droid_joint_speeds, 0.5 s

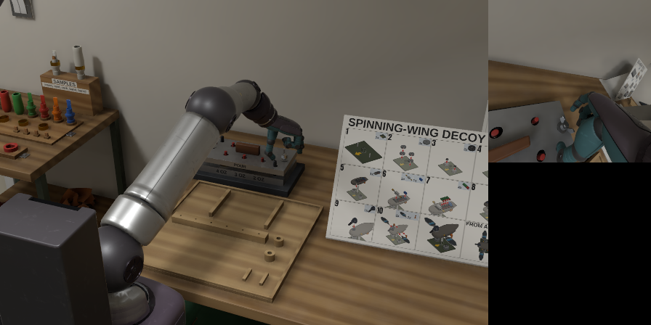R joints 12 63 27 49 -66 55 74, 791 -86 88, 2 -4 -100, 70 -72 4, 42, tips 16 9 120, 15 90 123, 7 43 70, -10 40 61, -22 40 55. Torso joints 686. Base. Camera -688 -551 943, 81 32 -49, 36 -93 -1

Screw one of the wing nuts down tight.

[0.16, -0.08, 0.19, 0.06, 0.19, 0.02, -0.41, 0.47, -0.003, 0.002, 0.001, 0.000, 0.005, 0.001, 0.000, -0.001, 0.004, 0.000, -0.001, 0.006, 0.002, -0.001, 0.009, 0.000, 0.000, 0.000, 0.000]
